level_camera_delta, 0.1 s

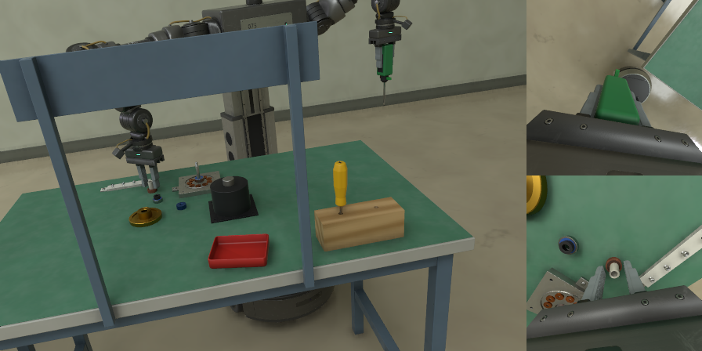R -411 547 1255, 0 100 0, -90 0 43, 34. L 405 321 1611, 0 100 0, -87 0 -50, 42. Base. Camera 575, -4 41 91, 99 10 0

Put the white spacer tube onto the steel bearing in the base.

R500500500500500500474 L500499500500500500488 B500500500
